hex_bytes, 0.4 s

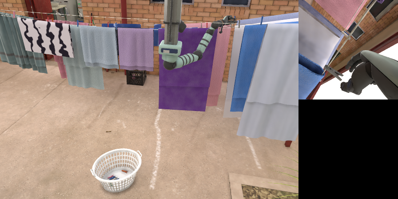R 852 487 2294, 98 -14 -13, 12 -8 99, 39, tips 15 20 125, 23 74 125, 5 74 125, -11 40 66, -27 37 59. Base. Camera 2068, 0 52 85, 100 -1 0

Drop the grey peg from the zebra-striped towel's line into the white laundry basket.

8738059397E27FD864978800800800800800800800800800800800800800800800800800800
